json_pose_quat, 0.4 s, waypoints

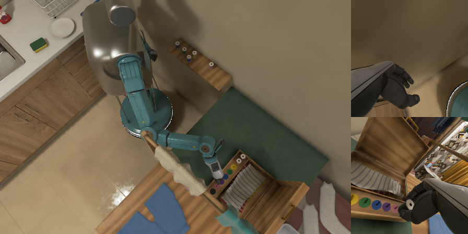R 337 -755 928, 1 -14 -99, 9 -99 14, 20, tips 16 28 124, 21 64 125, 4 63 125. L 163 293 512, -26 -21 -94, -72 -60 34, 30, tips 15 -24 124, 21 -69 125, 4 -69 125. Base. Camera 161 -876 2226, 4 35 -94, 97 -25 -6
{"right": {"position": [0.337, -0.755, 0.928], "rotation": [0.069, 0.997, 0.044, 0.002], "gripper": 0.020, "thumb": [0.016, 0.028, 0.124], "index": [0.021, 0.064, 0.125], "middle": [0.004, 0.063, 0.125]}, "left": {"position": [0.163, 0.293, 0.512], "rotation": [0.153, 0.892, -0.418, -0.076], "gripper": 0.030, "thumb": [0.015, -0.024, 0.124], "index": [0.021, -0.069, 0.125], "middle": [0.004, -0.069, 0.125]}, "base": [0.000, 0.000, 0.000]}

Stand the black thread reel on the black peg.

{"right": {"position": [0.304, -0.820, 0.904], "rotation": [0.070, 0.997, 0.016, 0.000], "gripper": 0.005, "thumb": [0.016, 0.037, 0.122], "index": [0.020, 0.060, 0.124], "middle": [0.004, 0.059, 0.123]}, "left": {"position": [0.163, 0.293, 0.513]}}
